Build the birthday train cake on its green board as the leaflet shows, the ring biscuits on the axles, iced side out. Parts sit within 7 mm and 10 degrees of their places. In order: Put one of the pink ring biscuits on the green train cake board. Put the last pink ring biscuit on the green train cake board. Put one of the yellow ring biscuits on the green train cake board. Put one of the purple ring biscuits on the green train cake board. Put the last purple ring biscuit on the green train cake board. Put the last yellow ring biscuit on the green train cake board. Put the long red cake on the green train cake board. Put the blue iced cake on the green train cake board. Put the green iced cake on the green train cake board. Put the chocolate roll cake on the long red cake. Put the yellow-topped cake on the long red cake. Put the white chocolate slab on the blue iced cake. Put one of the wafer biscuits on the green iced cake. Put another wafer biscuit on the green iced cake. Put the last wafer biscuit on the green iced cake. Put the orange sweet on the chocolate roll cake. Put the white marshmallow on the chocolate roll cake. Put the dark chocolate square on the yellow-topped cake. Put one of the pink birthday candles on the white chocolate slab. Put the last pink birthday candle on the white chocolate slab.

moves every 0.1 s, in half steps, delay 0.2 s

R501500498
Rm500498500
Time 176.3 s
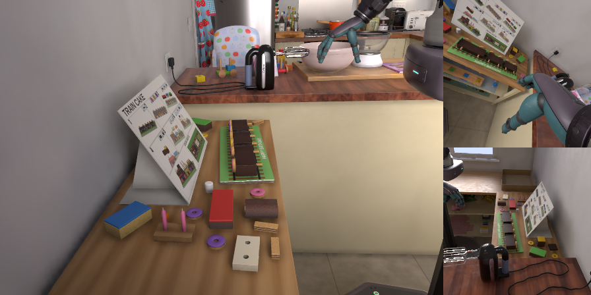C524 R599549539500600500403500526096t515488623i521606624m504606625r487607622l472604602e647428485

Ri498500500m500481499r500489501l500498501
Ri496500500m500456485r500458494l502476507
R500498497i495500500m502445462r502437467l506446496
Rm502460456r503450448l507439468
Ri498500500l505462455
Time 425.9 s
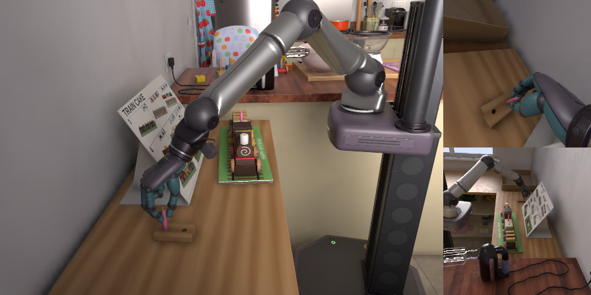C524 R465608410500600501410500456004t515537625i524557625m507555625r490540566l478539560e550512471

Rt500503498i499500499m500499499r500500498l501500499
Rt500503498l501500498
Rr500500497
Rl500500498
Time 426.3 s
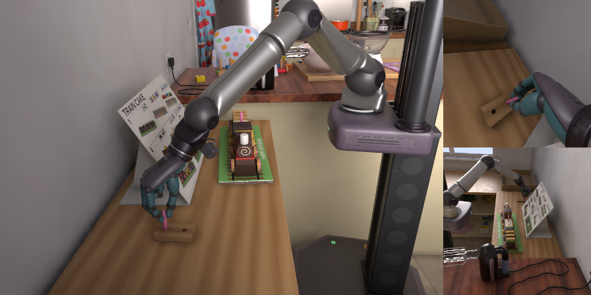C524 R465608410500600500410500456003t515537624i524557625m507553626r490540565l479539559e550512471

R503484502
R503462502
R510442520498502499500
R521432550497504498500
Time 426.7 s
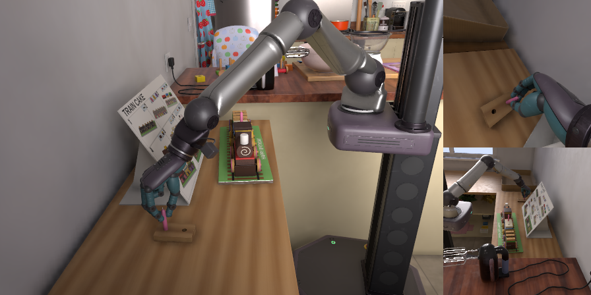C524 R465608410500600501410500456003t515537624i524557625m507553625r491540563l479539557e550512471

R534434583496506495500
R540438605497508493500
R544446618499508492500
R545452623499510492500
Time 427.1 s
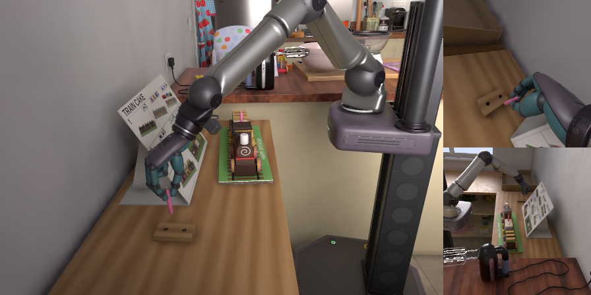C524 R469597418501600499409501458003t515538624i524557625m507553625r491540563l479539557e553503477

R543456629500510493500
R540460630499510494500
R538464633499510494500
R535468633500510497500
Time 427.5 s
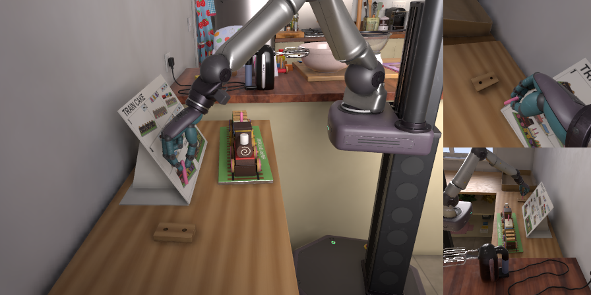C524 R476589438505600498407504463003t515538624i524557625m507553625r491540563l479539557e560490490

R536470634500512497500
R538472633501512498500
R539474634500514500500
R541474635500514500500
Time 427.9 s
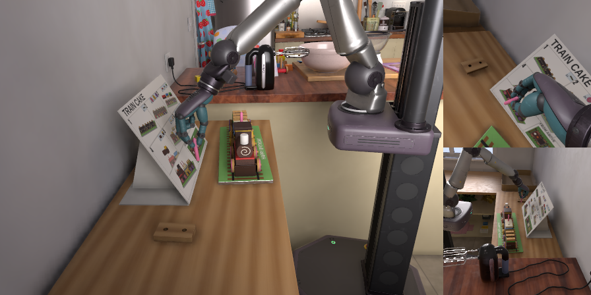C524 R482584460507600497405505469003t515538624i524557625m507553625r491540563l479539557e569482503

R541476635500514500500
R542478634502516501500
R542480634502516504500
R545482633502518504500
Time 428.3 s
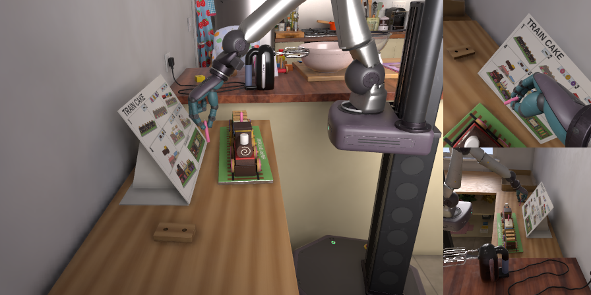C524 R488580482506600496403505477003t515538624i524557625m507553625r491540563l479539557e579477514

R546486634502518504500
R549488634504518505500
R553494632504520505500
R561500628506522505500
